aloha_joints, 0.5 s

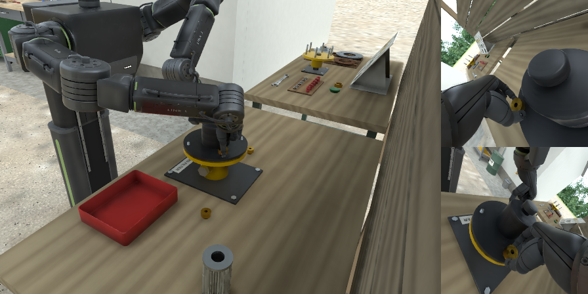R joints 88 21 -96 58 130 -76 -84, 567 -53 140, 0 2 -100, -42 91 2, 12, tips 10 23 104, 12 57 105, 5 38 53, -9 36 47, -18 35 43. L joints 121 1 -131 107 98 -81 159, 450 61 139, 0 0 -100, -40 -92 0, 11, tips 14 -23 104, 13 -57 105, 6 -38 52, -9 -36 47, -18 -35 43. Torso joints 757. Base. Camera 906 -682 572, -42 75 -51, 86 51 4
[2.106, 0.024, -2.286, 1.869, 1.718, -1.409, 2.770, 0.14, 0.014, -0.023, 0.104, 0.013, -0.057, 0.105, 0.006, -0.038, 0.052, -0.009, -0.036, 0.047, -0.018, -0.035, 0.043, 1.530, 0.362, -1.673, 1.017, 2.263, -1.332, -1.473, 0.14, 0.010, 0.023, 0.104, 0.012, 0.057, 0.105, 0.005, 0.038, 0.053, -0.009, 0.036, 0.047, -0.018, 0.035, 0.043, 0.757, 0.000, 0.000, 0.000]

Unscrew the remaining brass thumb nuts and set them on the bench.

[2.168, 0.231, -2.343, 2.193, 1.109, -1.112, 2.297, 0.20, 0.015, -0.020, 0.104, 0.013, -0.061, 0.105, 0.006, -0.038, 0.052, -0.009, -0.036, 0.046, -0.018, -0.035, 0.043, 1.775, 0.560, -2.025, 1.572, 1.891, -0.594, -0.225, 0.20, 0.010, 0.020, 0.104, 0.012, 0.060, 0.105, 0.005, 0.038, 0.053, -0.009, 0.036, 0.047, -0.017, 0.034, 0.043, 0.757, 0.000, 0.000, 0.000]
